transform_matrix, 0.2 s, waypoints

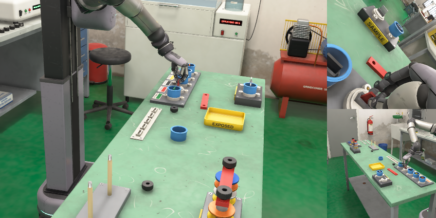R 440 -179 61, 3 -1 -100, 99 -16 3, 0, tips 13 34 104, 20 46 105, 5 47 105, -8 36 47. Base. Camera 579 -1645 576, -12 91 -40, 99 16 6
matrix: 0.159 0.987 0.033 0.440 0.987 -0.158 -0.015 -0.179 -0.009 0.035 -0.999 0.061; gripper: 0.000; thumb: 0.013 0.034 0.104; index: 0.020 0.046 0.105; middle: 0.005 0.047 0.105; ring: -0.008 0.036 0.047
base: 0.000 0.000 0.000

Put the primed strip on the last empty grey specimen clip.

matrix: 0.158 0.987 0.033 0.440 0.987 -0.158 -0.015 -0.179 -0.009 0.035 -0.999 0.059; thumb: 0.015 0.050 0.098; index: 0.018 0.037 0.102; middle: 0.004 0.040 0.101; ring: -0.008 0.035 0.047
